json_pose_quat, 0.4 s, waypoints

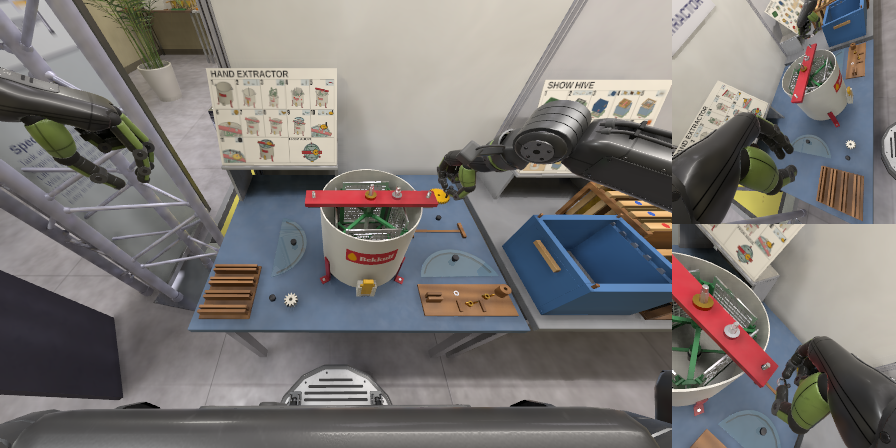R 491 -262 1042, 0 -1 -100, 97 23 -1, 3, tips 18 33 106, 18 58 108, 7 44 70, -9 41 62, -21 40 56. L 359 298 1194, 0 0 -100, -64 77 1, 15, tips 15 -32 124, 23 -62 125, 6 -62 125, -10 -40 66, -22 -39 60. Base. Camera 99 0 1397, 64 0 -77, 0 -100 0
{"right": {"position": [0.491, -0.262, 1.042], "rotation": [0.001, 0.621, 0.784, -0.005], "gripper": 0.003, "thumb": [0.018, 0.033, 0.106], "index": [0.018, 0.058, 0.108], "middle": [0.007, 0.044, 0.070], "ring": [-0.009, 0.041, 0.062], "little": [-0.021, 0.040, 0.056]}, "left": {"position": [0.359, 0.298, 1.194], "rotation": [0.001, 0.341, -0.940, -0.003], "gripper": 0.015, "thumb": [0.015, -0.032, 0.124], "index": [0.023, -0.062, 0.125], "middle": [0.006, -0.062, 0.125], "ring": [-0.010, -0.040, 0.066], "little": [-0.022, -0.039, 0.060]}, "base": [0.000, 0.000, 0.000]}

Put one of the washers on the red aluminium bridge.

{"right": {"position": [0.512, -0.245, 1.035], "rotation": [0.005, 0.614, 0.790, -0.003], "gripper": 0.001, "thumb": [0.018, 0.034, 0.105], "index": [0.018, 0.056, 0.107], "ring": [-0.010, 0.041, 0.062]}, "left": {"rotation": [0.001, 0.341, -0.940, -0.002], "middle": [0.006, -0.063, 0.125], "little": [-0.021, -0.038, 0.059]}}
